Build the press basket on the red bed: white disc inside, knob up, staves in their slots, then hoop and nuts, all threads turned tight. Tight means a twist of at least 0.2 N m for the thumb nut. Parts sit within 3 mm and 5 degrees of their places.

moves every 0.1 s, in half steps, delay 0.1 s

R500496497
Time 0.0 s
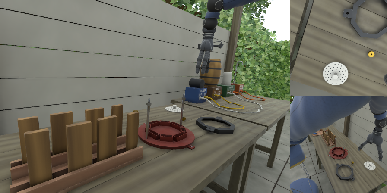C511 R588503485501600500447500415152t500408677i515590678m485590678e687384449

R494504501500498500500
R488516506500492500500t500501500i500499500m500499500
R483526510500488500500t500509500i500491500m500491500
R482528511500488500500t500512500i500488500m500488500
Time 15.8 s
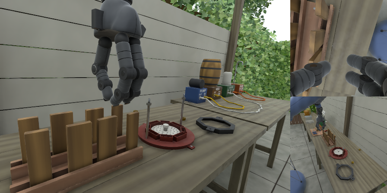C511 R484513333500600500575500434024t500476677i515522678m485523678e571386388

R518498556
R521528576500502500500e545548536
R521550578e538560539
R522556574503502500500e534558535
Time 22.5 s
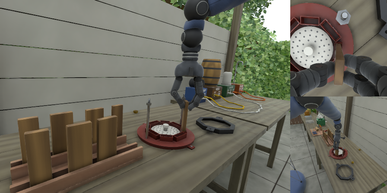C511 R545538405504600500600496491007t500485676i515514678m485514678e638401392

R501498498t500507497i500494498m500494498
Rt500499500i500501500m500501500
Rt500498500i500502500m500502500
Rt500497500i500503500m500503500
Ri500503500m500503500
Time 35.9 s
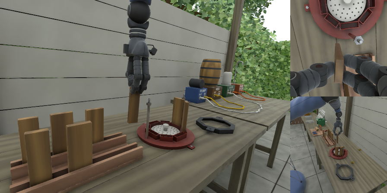C511 R496522398500600498543498410007t500485676i515515678m485514678e601403400

R576498569501536498500
R572498564500534497500
R566498559500530497500
R564498558501530496500e546500492
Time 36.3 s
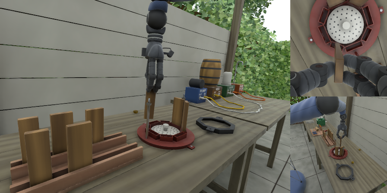C511 R511523412499600496518497402007t500485676i515515678m485514678e618415403

R567498560502532497500e535450474
R566496559501532498500e525430466
R559502552501528498500e521456476
R542512537501520498500e515494494
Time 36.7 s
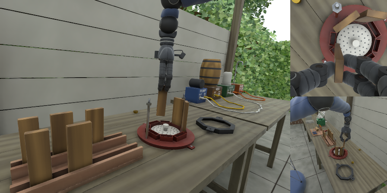C511 R525523425500600496495496400007t500485676i515515678m485514678e625404397

R521526518
R506526505
R502512497
hold
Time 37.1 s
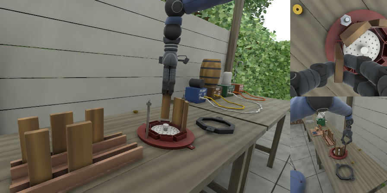C511 R528529428500600496491496400007t500485676i515515678m485514678e626406398

hold
hold
R500502493500502500500
R501508488498504499500
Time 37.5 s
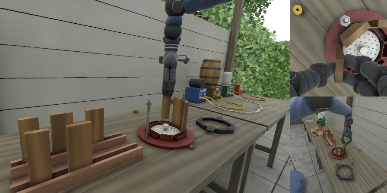C511 R528529428500600497491497400007t500485676i515515678m485514678e626406398

R503512490
R502512494
R501512496
R501514496
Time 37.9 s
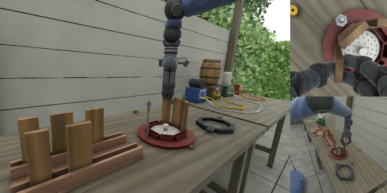C511 R528532427501600496490496401007t500485676i515515678m485514678e626408399

R501514496
R502514497
hold
hold
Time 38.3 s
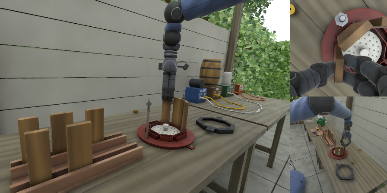C511 R528536426501600496490496401007t500485676i515515678m485514678e626410400

R500496497
hold
Rt500520491i500483493m500484493
Rt500507497i500494498m500494498
R502498497t500499500i500501500m500501500
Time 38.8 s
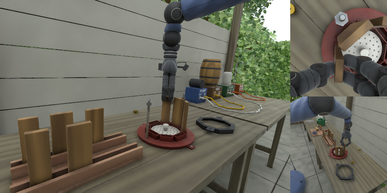C511 R528536426501600496490496401008t500484676i515515678m485515678e626410400

Rt500498500i500502500m500502500
Rt500497500i500503500m500503500
R501496498
R501494498i500502500m500502500
R501484498t500499500i500502500m500502500
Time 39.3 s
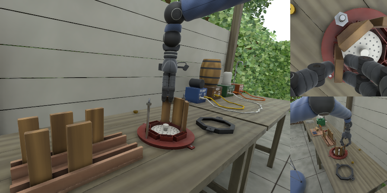C511 R528536426501600496490496401015t500481676i515518678m485518678e626410400

R501470496t500498500
R492454491499498502500
R478448483499494502500t500496500i500503500m500503500
R453460470502486501500i500503500m500503500
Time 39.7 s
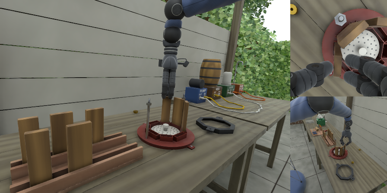C511 R526529426500600496491496401019t500479676i515520678m485520678e625406398

R431478456503480500500
R420490450501476498500
R420494450500476500500e420476500
R420494447500476503500e421474496
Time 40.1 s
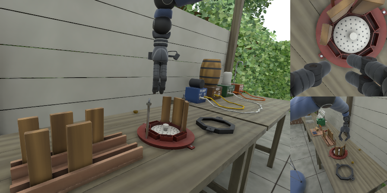C511 R511525417502600497506497400024t500476676i515522678m485522678e609400398

R420494443500474503500
R421496438500474503500
R424496435500474503500
R427496430500474503500
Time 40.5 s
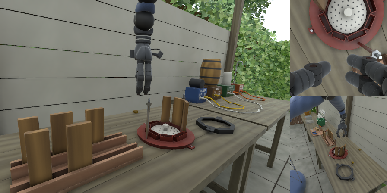C511 R493525404502600498526498403024t500476676i515523678m485522678e590393395

R432496427500474503500
R438496423500474503500
R440494420500474503500
R444494418500474503500
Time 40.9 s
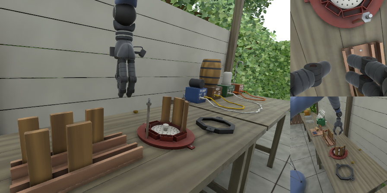C511 R478525388502600499545499411024t500476676i515523678m485522678e573387389

R447496418499474502500
R454498428499478502500
R462498444500484503500
R472500457500488503500
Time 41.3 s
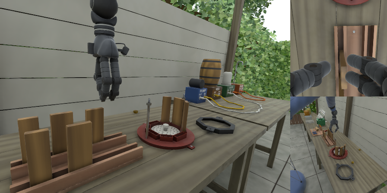C511 R466525372501600500560499420024t500476676i515523678m485522678e560383383

R481504468500490500500e474518505
R490502480e486524512
hold
hold
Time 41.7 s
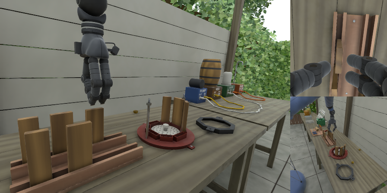C511 R462526366501600500565499424024t500476676i515523678m485522678e556385384

hold
R501512498t500501501i500499500m500499500
R501528498t500503499i500497499m500497499
R501532498t500501500i500499500m500499500
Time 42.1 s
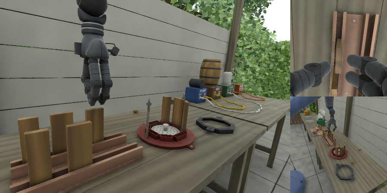C511 R462528366501600500565499424023t500476677i515522678m485522678e555387384

R503528500t500505499i500495499m500496499
R504524498t500502500i500497500m500498500
R502522497t500503500i500496500m500496500
R502512497t500503501i500496501m500497501
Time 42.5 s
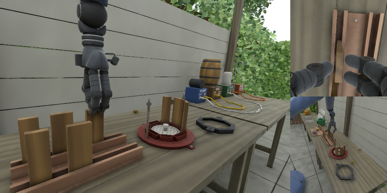C511 R463535366501600500565499424016t500480676i515518678m485519677e553390385

Rm500496501
Rt500504500i500495500m500496500
R501492498t500499500i500500499m500494500
R500474497t500508497i500493497m500494497
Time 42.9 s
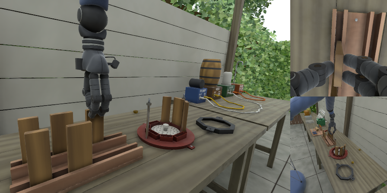C511 R463536366501600500564499424011t500482677i515515679m485516679e553390386

R501452498t500519492i500486494m500487494
R509434504t500528486i500479491m500481491
R519430514t500528485i500478490m500480490
R540454537t500527486m500479490
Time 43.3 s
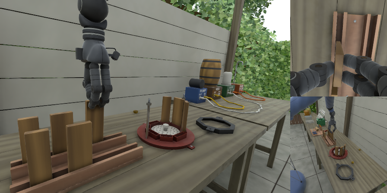C511 R464526368501600500564500424007t500484676i515514678m485514678e560384384

R559482562
R568498573498500499500e574526535
R569500574
R569498572
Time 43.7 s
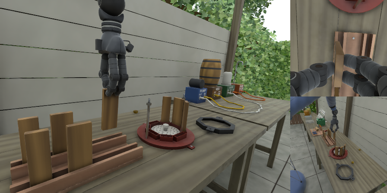C511 R476522382501600499564499424007t500485676i515514678m485514678e577388391

R567496570501502498500
R568496569500502497500
R569498572
R568498573
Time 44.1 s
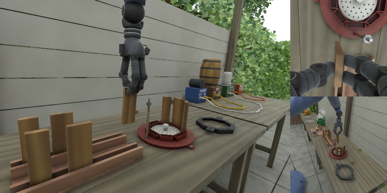C511 R491522398501600497564497423007t500485676i515514678m485514678e594392395

R568498573501500498500
R569496572
R567496568
R554502555501500496500
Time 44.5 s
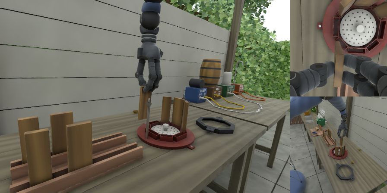C511 R506523414501600497564497423007t500485676i515514678m485514678e608397396

R539510542
R520520523
R508524506
R504514498
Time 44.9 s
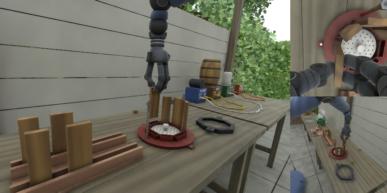C511 R513527422503600496564495423007t500485676i515514678m485514678e609399397

R501502496502500501500
hold
hold
R502504497501500498500
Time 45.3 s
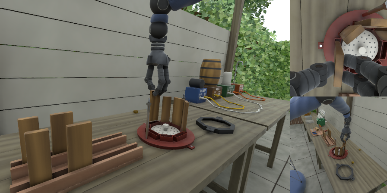C511 R514528422503600497564496423007t500485676i515514678m485514678e610400398

R502514497502500497500
R502518497
R502518497
R502518497
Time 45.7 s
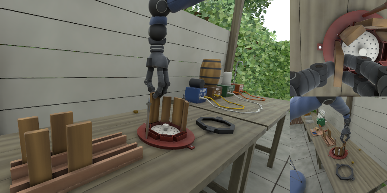C511 R514532422505600498564496423007t500485676i515514678m485514678e608401399

R501516496
R501508496
hold
hold
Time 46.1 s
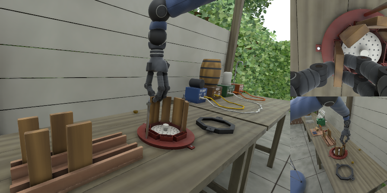C511 R514536422504600498564496423007t500485676i515514678m485514678e607402399

R502498497t500520490i500483493m500484493
Rt500507497i500494498m500494498
R501498498t500499500i500501500m500501500
Rt500498500i500502500m500502500
Rt500497500i500503500m500503500
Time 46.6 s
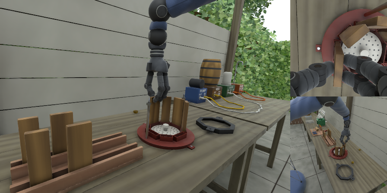C511 R514536422504600498564496423011t500482676i515516678m485516678e607402399

R502496497i500503500m500503500
R502484497t500498500
R499466494i500502500m500502500
R489452484t500499500m500502500
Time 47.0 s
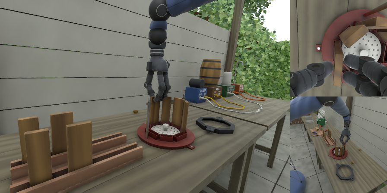C511 R514533422504600498564496423017t500480676i515519678m485518678e608401399

R474446471t500497500i500504500m500504500
R453462450t500497500
R434480431t500497500
R426490422500500500500
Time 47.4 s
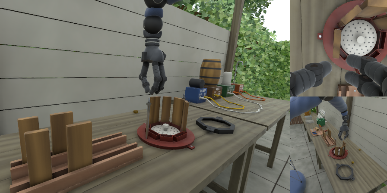C511 R504525412504600499564496423023t500477676i515522678m485522678e600395396

R424494421500498503500
R426496422
R429496424
R428496423
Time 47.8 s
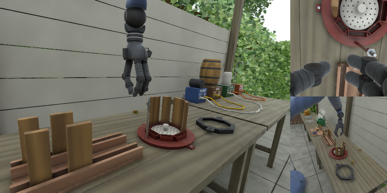C511 R487525395504600499565497424024t500476676i515523678m485522678e583390393

R428496423500500503500
R425496424
R425496424
R426496422499500504500
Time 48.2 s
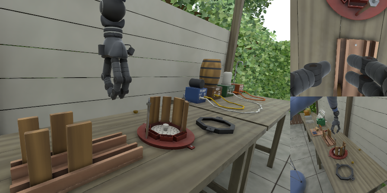C511 R470525378504600500565498424024t500476676i515523678m485522678e565386387

R426496422
R428496423499498504500e430522490
R428496426e434534498
R440498437e438522489
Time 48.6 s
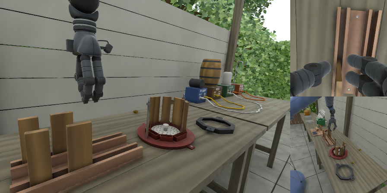C511 R454525362502600500565499424024t500476676i515523678m485522678e548388382

R451498448e448512483
R463500460e462524497
R474504471e474536511
R489504484e488528513
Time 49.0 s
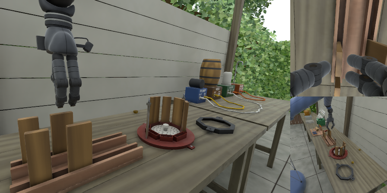C511 R445526353501600500565499424024t500476676i515523678m485522678e539391381

hold
hold
hold
R501512498
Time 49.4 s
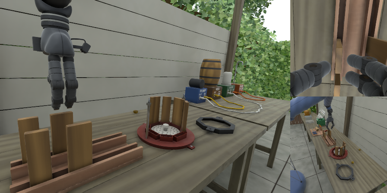C511 R444526352501600500565499424024t500476676i515523678m485522678e539392381

R501528498t500504499i500497499m500497499
R501534498502498501500t500502500i500498500m500499500
R501530498t500505499i500496499m500496499
R502526497500500500500t500501501i500498501m500498501
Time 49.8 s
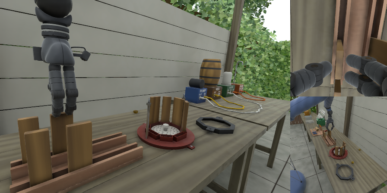C511 R444533353501600501566500425019t500479676i515520678m485520678e537395382

R504522495t500503501i500496501m500496501
R502510497t500503501i500496501m500496501
R501500498t500505500i500494500m500494500
Rt500505500i500494500m500494500
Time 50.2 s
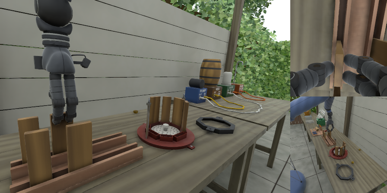C511 R444537352501600500566499425012t500482677i515516679m485516679e535397382

R501492498t500502499i500497499m500497499
R501474498t500513494i500490495m500490495
R504452498t500523488i500482491m500482491
R514432501t500528485i500478490m500478490e530478503
